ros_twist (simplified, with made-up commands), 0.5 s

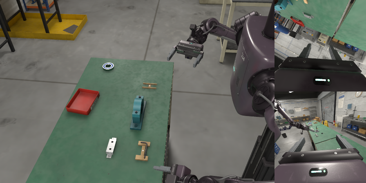R 332 -164 418, 35 93 -7, 94 -35 -2, 110. L 400 321 253, 82 -34 -46, 17 92 -36, 63. Base. Camera 352 802 1076, 14 -74 -66, -99 -15 -4

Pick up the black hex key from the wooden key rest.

right_twist: {linear: {x: 0.001, y: 0.000, z: 0.000}, angular: {x: 0.00, y: 0.00, z: 0.00}}
right_gripper: {position: 0.110}
left_twist: {linear: {x: 0.068, y: -0.227, z: -0.166}, angular: {x: -0.81, y: 1.30, z: 0.72}}
left_gripper: {position: 0.016}
cmd_vel: {linear: {x: 0.000, y: 0.000}, angular: {z: 0.000}}
